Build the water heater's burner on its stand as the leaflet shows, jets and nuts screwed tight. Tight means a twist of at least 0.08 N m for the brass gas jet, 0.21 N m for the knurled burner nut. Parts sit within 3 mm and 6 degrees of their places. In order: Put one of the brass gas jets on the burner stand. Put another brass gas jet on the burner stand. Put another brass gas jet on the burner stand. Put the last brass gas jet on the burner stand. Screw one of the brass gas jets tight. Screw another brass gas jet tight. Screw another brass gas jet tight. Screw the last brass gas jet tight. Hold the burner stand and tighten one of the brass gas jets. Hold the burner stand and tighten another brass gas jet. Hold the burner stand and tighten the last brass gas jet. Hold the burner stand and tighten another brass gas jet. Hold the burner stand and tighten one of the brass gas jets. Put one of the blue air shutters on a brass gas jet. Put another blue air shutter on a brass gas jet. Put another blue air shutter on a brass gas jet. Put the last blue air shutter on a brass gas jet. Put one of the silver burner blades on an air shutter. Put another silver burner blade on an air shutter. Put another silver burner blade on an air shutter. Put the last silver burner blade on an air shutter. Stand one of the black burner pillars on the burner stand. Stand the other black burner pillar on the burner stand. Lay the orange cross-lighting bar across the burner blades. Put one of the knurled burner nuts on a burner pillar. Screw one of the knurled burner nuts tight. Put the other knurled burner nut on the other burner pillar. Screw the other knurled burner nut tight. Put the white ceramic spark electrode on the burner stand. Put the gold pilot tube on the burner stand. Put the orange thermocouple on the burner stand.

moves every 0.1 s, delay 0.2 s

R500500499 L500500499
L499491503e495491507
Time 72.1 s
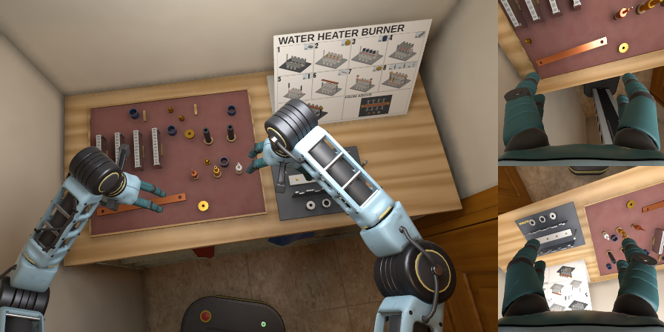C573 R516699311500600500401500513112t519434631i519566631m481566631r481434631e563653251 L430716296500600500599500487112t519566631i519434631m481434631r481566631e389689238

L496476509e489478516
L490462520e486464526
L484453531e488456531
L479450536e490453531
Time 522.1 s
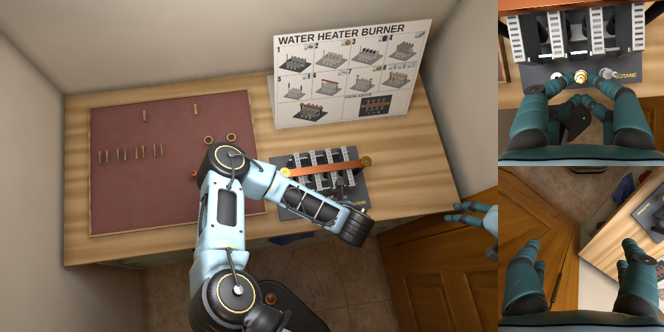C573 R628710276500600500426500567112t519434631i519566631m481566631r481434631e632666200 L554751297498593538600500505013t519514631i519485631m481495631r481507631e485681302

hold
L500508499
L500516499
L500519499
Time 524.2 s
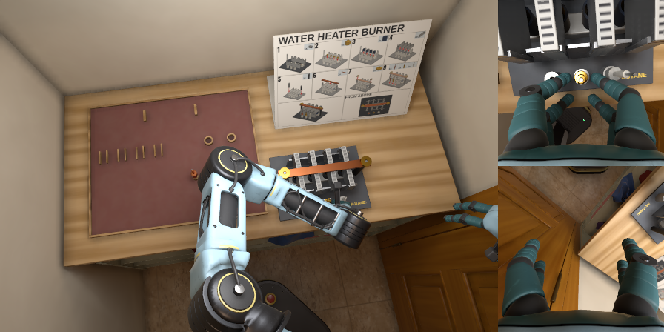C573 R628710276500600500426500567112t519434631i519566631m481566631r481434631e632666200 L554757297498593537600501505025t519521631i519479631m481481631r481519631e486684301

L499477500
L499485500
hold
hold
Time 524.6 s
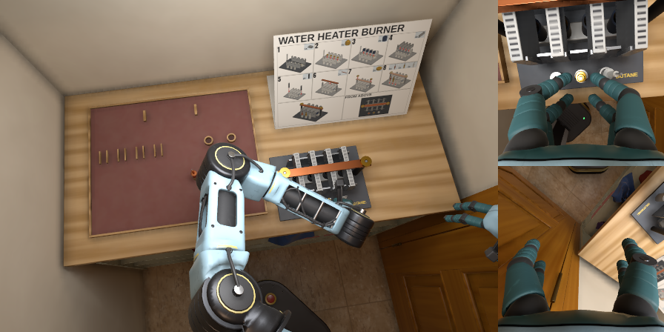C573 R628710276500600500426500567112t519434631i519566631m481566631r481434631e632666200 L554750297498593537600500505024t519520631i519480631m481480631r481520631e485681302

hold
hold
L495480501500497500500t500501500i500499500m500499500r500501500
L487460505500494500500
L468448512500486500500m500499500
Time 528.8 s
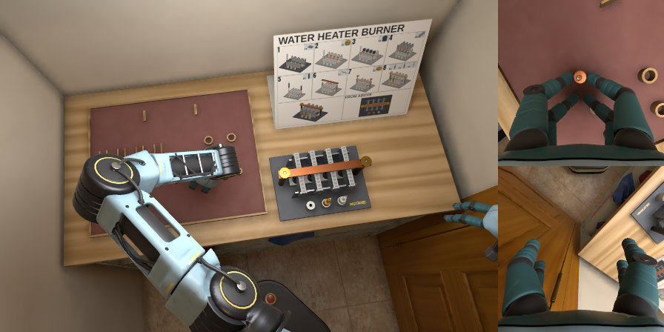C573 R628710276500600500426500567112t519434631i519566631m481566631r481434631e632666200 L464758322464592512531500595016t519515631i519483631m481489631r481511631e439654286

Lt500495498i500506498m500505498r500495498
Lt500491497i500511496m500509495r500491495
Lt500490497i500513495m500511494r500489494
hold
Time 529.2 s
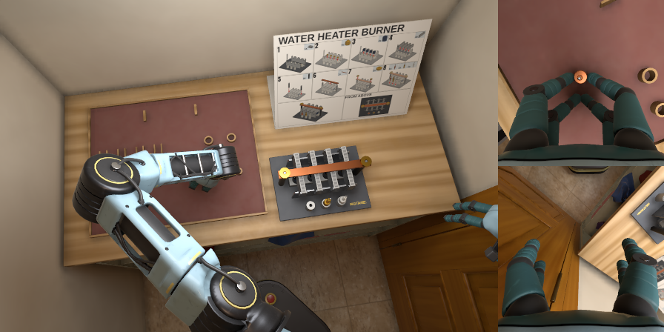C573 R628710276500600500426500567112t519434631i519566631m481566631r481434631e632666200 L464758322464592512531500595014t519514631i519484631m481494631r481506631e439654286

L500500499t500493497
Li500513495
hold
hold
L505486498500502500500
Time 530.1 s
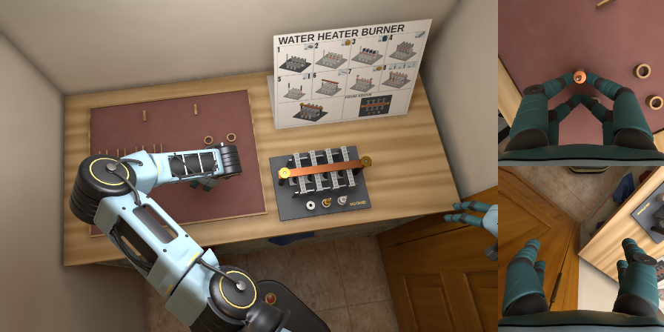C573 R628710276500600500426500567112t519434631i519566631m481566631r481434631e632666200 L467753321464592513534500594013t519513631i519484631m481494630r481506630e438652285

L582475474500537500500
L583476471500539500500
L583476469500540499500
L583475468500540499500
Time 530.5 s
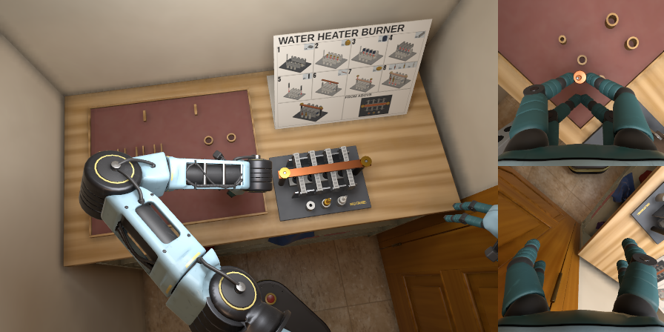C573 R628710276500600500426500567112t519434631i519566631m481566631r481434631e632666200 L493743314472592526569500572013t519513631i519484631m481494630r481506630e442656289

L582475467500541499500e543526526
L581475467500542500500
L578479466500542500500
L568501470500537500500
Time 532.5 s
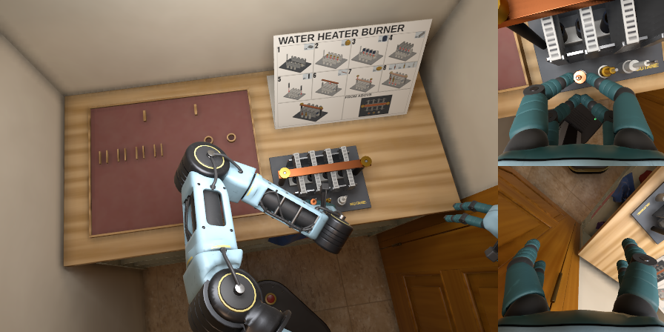C573 R628710276500600500426500567112t519434631i519566631m481566631r481434631e632666200 L543751296499592540600504494013t519513630i519484631m481494630r481506630e475680301

hold
L500508499
L499516499
L499519499
L499517499
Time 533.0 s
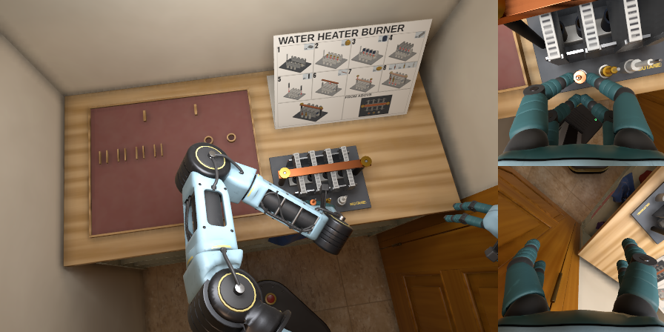C573 R628710276500600500426500567112t519434631i519566631m481566631r481434631e632666200 L543752296499591540600504494013t519513630i519484631m481494630r481506630e476680301

hold
L500506499
L500502499
hold
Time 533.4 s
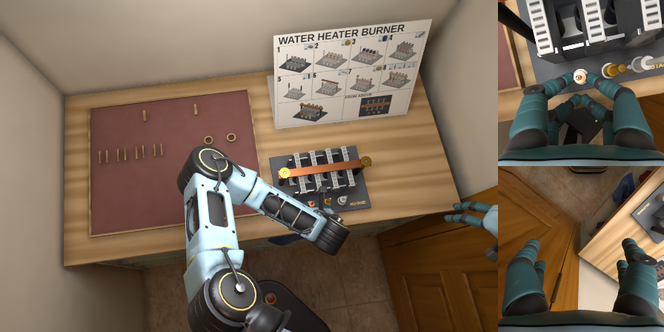C573 R628710276500600500426500567112t519434631i519566631m481566631r481434631e632666200 L542757296499591540600504494013t519513630i519484631m481494630r481506630e476682300

hold
Lt500497499i500507498m500505498r500495498
Lt500499500i500499500m500501500r500501500
Lt500502500i500498500m500498500r500502500
Lt500504500i500496500m500496500r500504500
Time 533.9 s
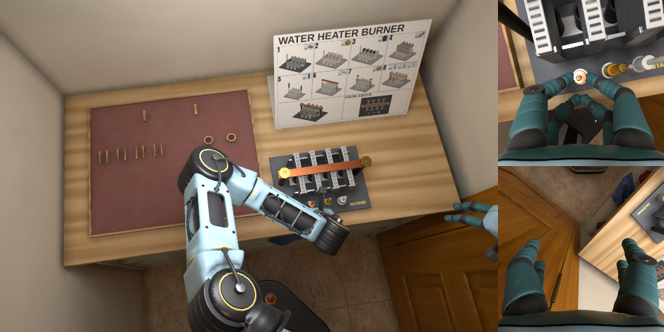C573 R628710276500600500426500567112t519434631i519566631m481566631r481434631e632666200 L543757295499591540600504494013t519513631i519484631m481494631r481506631e477682300

Lt500508500i500494500m500488500r500511500
Lm500488500r500511500
L499501499500499500500t500502500i500499500
Li500502500
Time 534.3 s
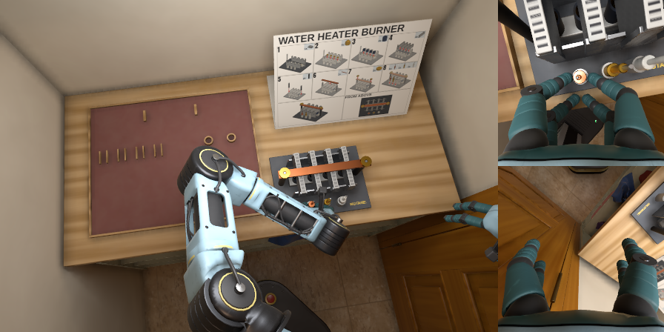C573 R628710276500600500426500567112t519434631i519566631m481566631r481434631e632666200 L543758295499591540600504494024t519519631i519479631m481487631r481513631e477682300

L500495499r500502500
L500485499
L500477500
L499476500
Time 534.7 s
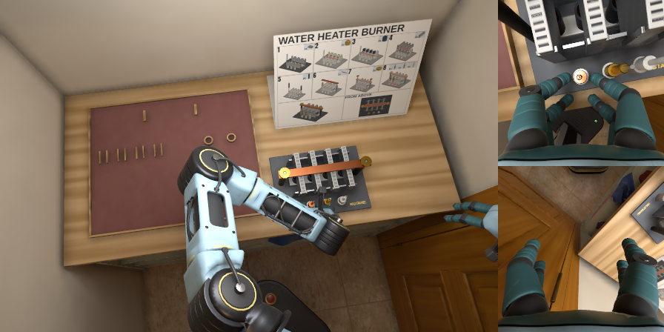C573 R628710276500600500426500567112t519434631i519566631m481566631r481434631e632666200 L543757295498592540600504495024t519520631i519479631m481480631r481519631e476682300

L500481500
L500489499
hold
hold
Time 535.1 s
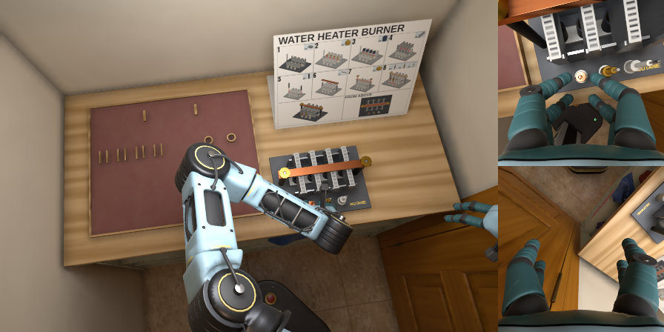C573 R628710276500600500426500567112t519434631i519566631m481566631r481434631e632666200 L543750295499592540600504495024t519520631i519480631m481480631r481520631e475679301

hold
L499495499
L499488499
L499480499
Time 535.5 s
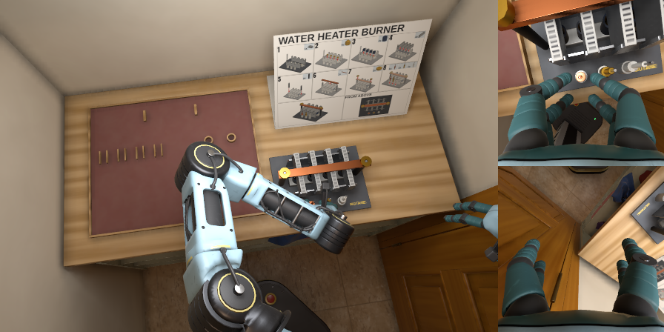C573 R628710276500600500426500567112t519434631i519566631m481566631r481434631e632666200 L543749296498592540600504495024t519520631i519480631m481480631r481520631e475679301

L500474499t500507500i500494500m500493500r500507500
L500471499t500518500i500482500m500482500r500518500
L500470499r500517500
L500472499
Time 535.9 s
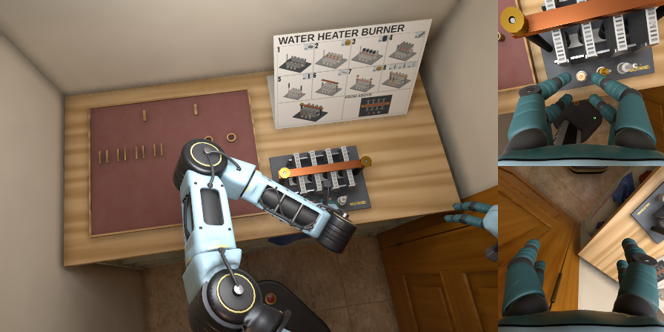C573 R628710276500600500426500567112t519434631i519566631m481566631r481434631e632666200 L543741295499592540600504495037t519528631i519474631m481474631r481526631e474676302

L499474500
L499478500
L499482499
L500488499
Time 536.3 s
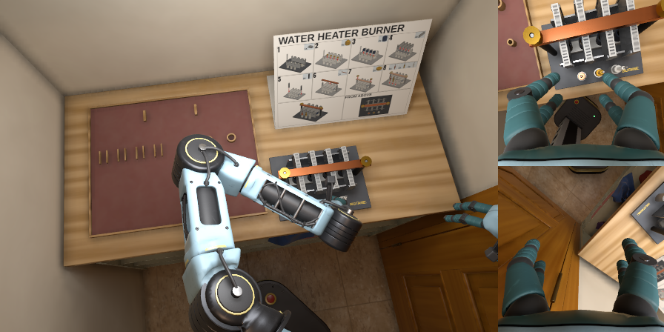C573 R628710276500600500426500567112t519434631i519566631m481566631r481434631e632666200 L543733296499592540600504495059t519538631i519463631m481463631r481537631e474674303

hold
hold
hold
hold
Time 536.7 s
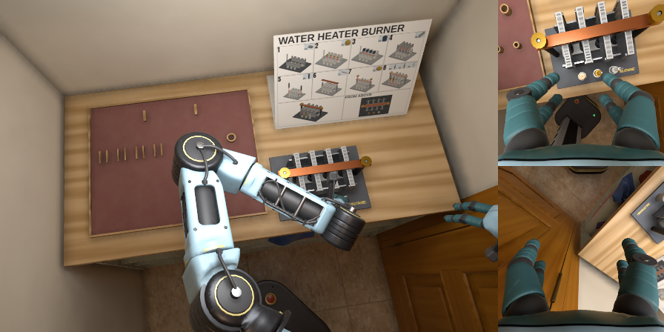C573 R628710276500600500426500567112t519434631i519566631m481566631r481434631e632666200 L543729296498592540600504495059t519538631i519462631m481463631r481538631e474672303

L499501499
hold
hold
hold
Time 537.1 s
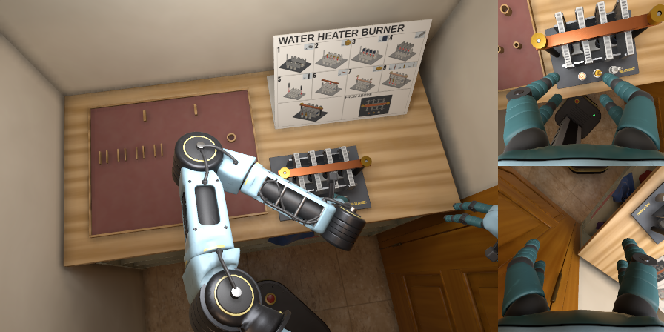C573 R628710276500600500426500567112t519434631i519566631m481566631r481434631e632666200 L543729296498592540600504495059t519538631i519462631m481463631r481538631e474672303

hold
hold
hold
hold
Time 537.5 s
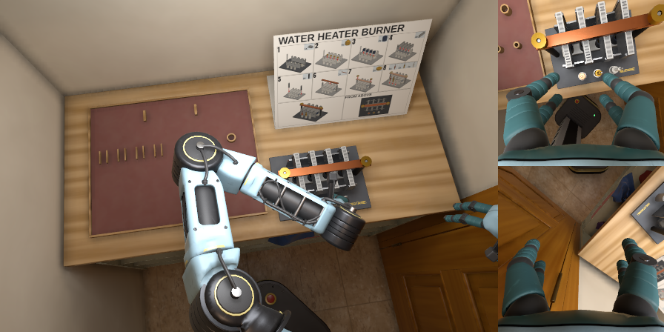C573 R628710276500600500426500567112t519434631i519566631m481566631r481434631e632666200 L543729296498592540600504495059t519538631i519462631m481463631r481538631e474672303

done
